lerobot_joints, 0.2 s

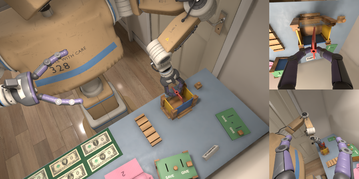R joints 72 48 -34 144 -45 4 -132, 280 -32 1349, 15 98 -14, 89 -19 -41, 126, tips 0 -74 146, 0 74 147. L joints 108 36 -138 136 -67 -33 94, 320 342 954, 31 21 -93, -2 98 21, 9, tips 0 12 145, 0 -14 146. Torso joints 596. Base. Camera 656 15 1770, -49 17 -86, 50 86 -11
{"right_j1.pos": 72.5, "right_j2.pos": 48.3, "right_j3.pos": -33.6, "right_j4.pos": 143.6, "right_j5.pos": -45.0, "right_j6.pos": 3.7, "right_j7.pos": -131.8, "right_grip.pos": 100, "right_thumb_x.pos": 0.0, "right_thumb_y.pos": -74.4, "right_thumb_z.pos": 146.1, "right_index_x.pos": 0.0, "right_index_y.pos": 73.6, "right_index_z.pos": 146.7, "left_j1.pos": 107.6, "left_j2.pos": 35.8, "left_j3.pos": -138.0, "left_j4.pos": 136.2, "left_j5.pos": -66.7, "left_j6.pos": -32.9, "left_j7.pos": 94.3, "left_grip.pos": 7, "left_thumb_x.pos": 0.0, "left_thumb_y.pos": 12.4, "left_thumb_z.pos": 144.9, "left_index_x.pos": 0.0, "left_index_y.pos": -13.6, "left_index_z.pos": 146.1, "t1.pos": 595.5, "forward.pos": 0.0, "left.pos": 0.0, "turn_left.pos": 0.0}

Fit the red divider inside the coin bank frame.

{"right_j1.pos": 72.5, "right_j2.pos": 48.4, "right_j3.pos": -33.6, "right_j4.pos": 143.5, "right_j5.pos": -45.0, "right_j6.pos": 3.8, "right_j7.pos": -131.8, "right_grip.pos": 100, "right_thumb_x.pos": 0.0, "right_thumb_y.pos": -74.4, "right_thumb_z.pos": 146.1, "right_index_x.pos": 0.0, "right_index_y.pos": 73.6, "right_index_z.pos": 146.8, "left_j1.pos": 106.5, "left_j2.pos": 58.8, "left_j3.pos": -132.2, "left_j4.pos": 135.0, "left_j5.pos": -59.7, "left_j6.pos": -31.4, "left_j7.pos": 69.4, "left_grip.pos": 0, "left_thumb_x.pos": 0.0, "left_thumb_y.pos": -7.2, "left_thumb_z.pos": 135.0, "left_index_x.pos": 0.0, "left_index_y.pos": 17.8, "left_index_z.pos": 129.0, "t1.pos": 595.4, "forward.pos": 0.0, "left.pos": 0.0, "turn_left.pos": 0.0}
